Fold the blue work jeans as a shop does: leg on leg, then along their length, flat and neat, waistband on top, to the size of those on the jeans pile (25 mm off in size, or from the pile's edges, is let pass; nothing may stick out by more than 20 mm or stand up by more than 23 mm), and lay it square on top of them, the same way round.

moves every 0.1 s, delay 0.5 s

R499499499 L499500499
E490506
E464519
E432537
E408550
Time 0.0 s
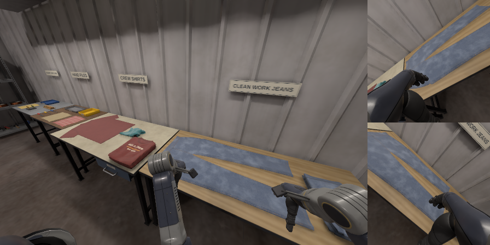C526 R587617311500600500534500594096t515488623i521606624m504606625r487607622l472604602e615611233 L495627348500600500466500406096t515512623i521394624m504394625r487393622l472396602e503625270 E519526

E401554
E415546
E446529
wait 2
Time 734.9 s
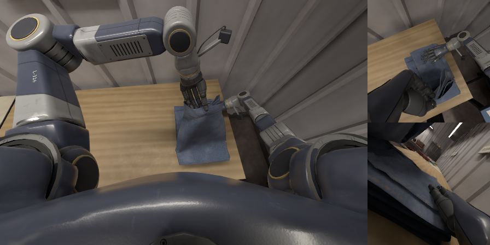C566 R541682341464593498407464494030t556604574i526644596m504655601r482646596l460623584e588610280 L519593305538569439509431428002t515467626i521449626m504450627r487452622l473452609e423547315 E500566

R500502493i503497503l500499501
Ri503498502m503497504r501498502
hold
Ri502498502
Rr502498502
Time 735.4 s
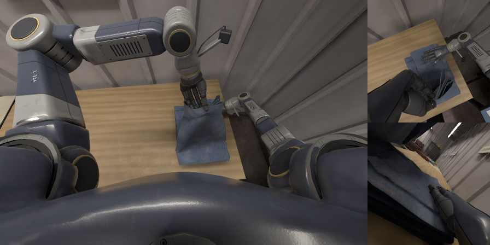C566 R541682339464593498407464495030t556604574i526644596m503654601r482645597l460623585e589611277 L519593305538569439509431428002t515467626i521449626m504450627r487452622l473452609e423547315 E500566

Rm503497503l500499500
Ri501497502
Rm503497503
R500503496500499497500
hold
Ri500498503l500500501
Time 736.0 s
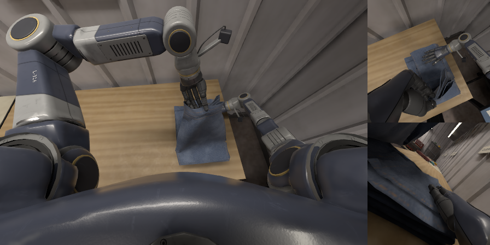C566 R541682338464593498407464495030t556604574i527643597m504653602r483645597l460622586e589612276 L519593305538569439509431428002t515467626i521449626m504450627r487452622l473452609e423547315 E500566

Ri500497504
R499503496i500498503l501500500
R499503494r500499502
R499503493m503496504
R499503492i501498503
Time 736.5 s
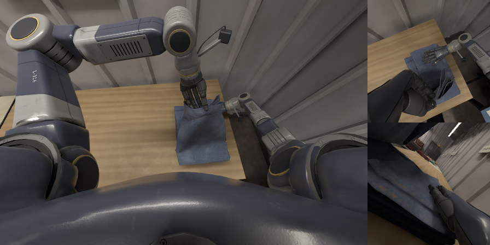C566 R541682338465594498407465495030t556604574i527643596m504654601r483645597l460622585e589612276 L519593305538569439509431428002t515467626i521449626m504450627r487452622l473452609e423547315 E500566

R500503492l500500501
R500504493i502498503r501498502
R499504493
R499503492
R499503492i503497502
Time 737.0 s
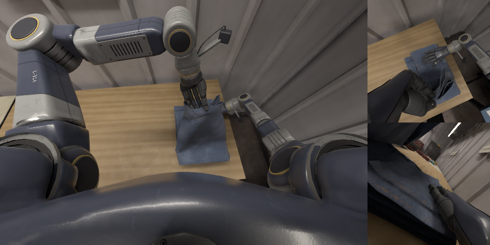C566 R541682337464593498407464495030t556604574i526643597m504653602r482645597l461623585e590612274 L519593305538569439509431428002t515467626i521449626m504450627r487452622l473452609e423547315 E500566

R499504492r502498502
R499504492m504496505l499499500
R500504492i503497502
Ri503497501r501498502
Ri504497501
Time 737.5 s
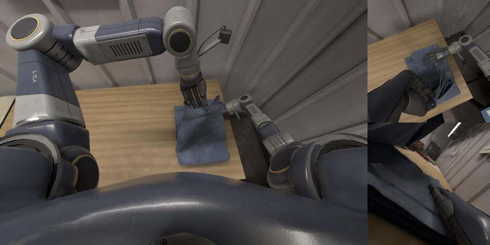C566 R541682335464593498407464496029t556604574i526643598m504653601r482645597l460623585e590613272 L519593305538569439509431428002t515467626i521449626m504450627r487452622l473452609e423547315 E500566

R499504496i504499498m502496504
Rl501500500
Ri502500500m502496504
hold
Ri500499502r500498502
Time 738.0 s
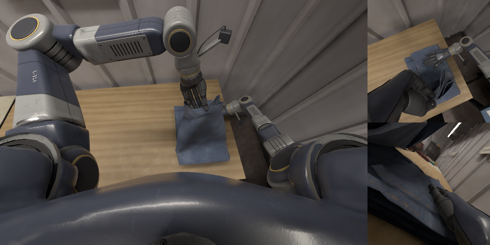C566 R541682333464593498407464496029t556604574i527642597m505653602r483644598l459622585e591614270 L519593305538569439509431428002t515467626i521449626m504450627r487452622l473452609e423547315 E500566

Ri500498503l500500501
Ri499498503m503496505
R499499497i499497504r501498503
R499495497i499498503m503495506
R500489498
R501484499e508494500
R503481502497500499500i499501499m501499501r500501499e509491505
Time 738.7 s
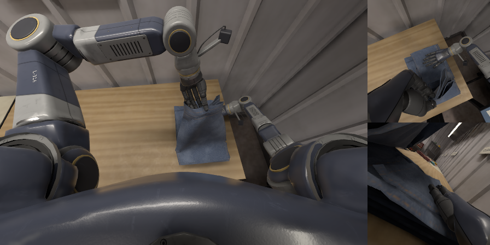C566 R541682333464593498407464495030t556604574i529643596m504654601r482645597l460623585e590614270 L519593305538569439509431428002t515467626i521449626m504450627r487452622l473452609e423547315 E500566

R507480506494503499500m499502498
R509481508492504499500i500502498m498503496r499502498
R510483509491505499500i500501499m498503496
R510484508491505499500
R511485508491505499500
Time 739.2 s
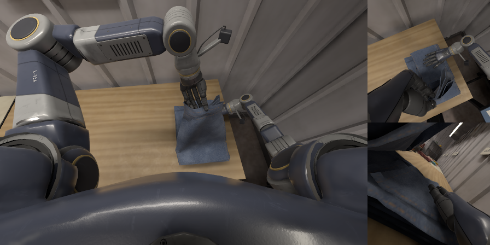C566 R542677333466594497406466495027t556604574i527642599m507650607r483643600l460623586e594612269 L519593305538569439509431428002t515467626i521449626m504450627r487452622l473452609e423547315 E500566

R511486507490505499500
R512487507490505499500r500500499
R512489507491505499500
R512490507491505500500r501500500
R511491506491505500500
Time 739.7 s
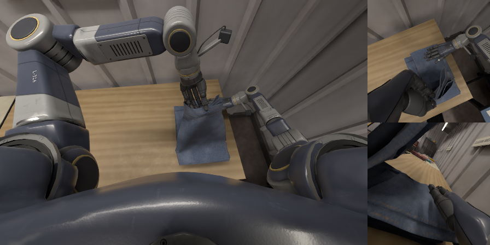C566 R547667337467593484406468508029t556604574i527643597m505653602r482645597l460623586e596607275 L519593305538569439509431428002t515467626i521449626m504450627r487452622l473452609e423547315 E500566

R510492505492505499500r500500501
R508493504494503499500
R505495502496502500500
R502497500
hold
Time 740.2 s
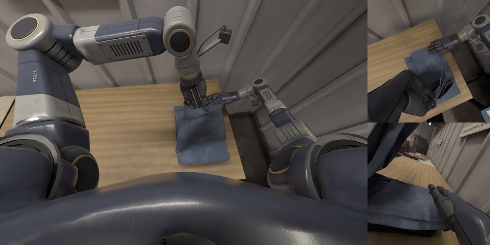C566 R554661341465589470407471523029t556604574i527643597m504653602r483645597l460623586e597602282 L519593305538569439509431428002t515466626i521449626m504450627r487452622l473452609e423547315 E500566

hold
hold
hold
R504499499502501500500
R511500500504501500500
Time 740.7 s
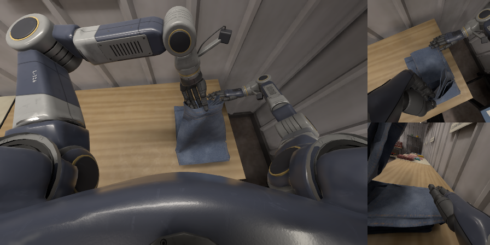C566 R558659343464586465408474530029t556604574i527643597m504653602r482645598l460623586e597600284 L519593305538569439509431428002t515467626i521449626m504450627r487452622l473452609e423547315 E500566

R518500500506502501500e506497496
R523501499509503501500e510497493
R526502498511503501500e508500489
R526503497512503502500e506503487
R524505496513503501500
R521506495513504501500
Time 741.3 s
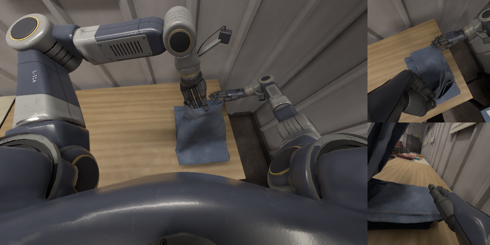C566 R563659344463588470409472530029t556604574i527643597m504653602r482645598l460623586e599600282 L519593305538569439509431428002t515466626i521449626m504450627r487452622l473452609e423547315 E500566

R518506494513504501500
R516508493512503500500
R514511492512503499500
R513513491513504499500
R512514490513504499500
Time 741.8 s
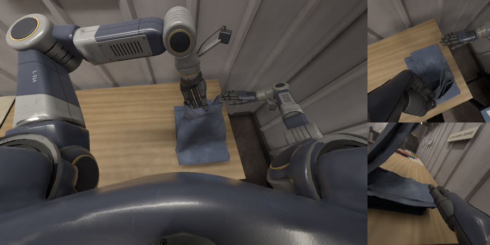C566 R577662344459591494412462528029t556604574i527643597m504653602r482645598l460623586e603602273 L519593305538569439509431428002t515467626i521449626m504450627r487452622l473452609e423547315 E500566

R510516489513503499500
R508516490512503499500
R506514491510503499500
R504511492507502499500
R503508494505501499500
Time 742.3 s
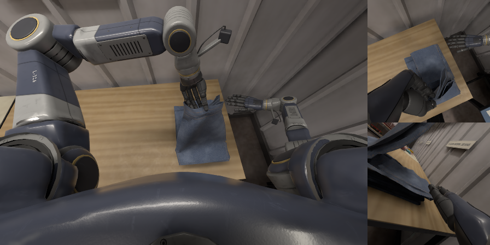C566 R585668341460590519413456524029t556604574i527643597m504653602r482645598l460623586e602608262 L518593305538569439509431428002t515467626i521449626m504450627r487452622l473452609e423547315 E500566

R501503497503501499500
hold
R499499499500500500500
hold
hold
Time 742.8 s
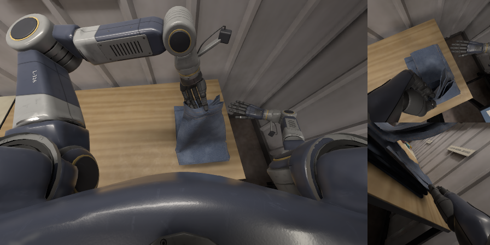C566 R589676337463585536414454520029t556604574i527643597m504653602r482645598l460623586e599612257 L518593305538569439509431428002t515467626i521449626m504450627r487452622l473452609e423547315 E500566

hold
L498501502
L498504506
L497507510
L497509514
L496511516499500500500
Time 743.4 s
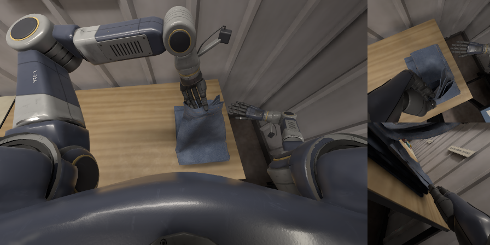C566 R589676337463585537414454520029t556604574i527643597m504653602r482645598l460623586e599612257 L518593305538569439509431428002t515467626i521449626m504450627r487452622l473452609e423547315 E500566

L496513517
L497514517499500500500
L498515516499500500500
L498516515499499500500e502508501
Re503497501 L498516515499499500500e502507501
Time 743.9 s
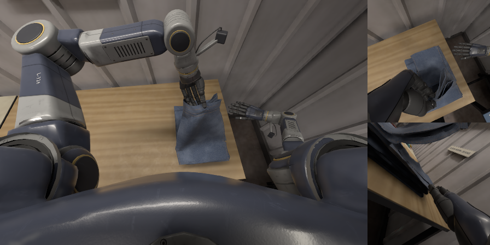C566 R589676337463585537414454520029t556604574i527643597m504653602r482645598l460623586e599612257 L518598312538569438508431428002t515466626i521449626m504450627r487452622l473452609e422550315 E500566

L498517514499500500500e503508501
L499517514499500499500
L499517514
L498517513499500500500
L498518512
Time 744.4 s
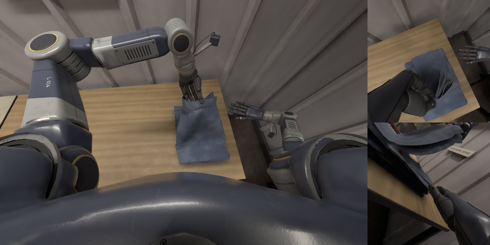C566 R589676337463585537414454520029t556604574i527643597m504653602r482645598l460623586e599612256 L517607321538567436509429430002t515467626i521449626m504450627r487452622l473452609e423556315 E500566

L497519512499500500500
L497519512
L498518512499499499500
L498518512e508509501
L497518512499500500500e509508501
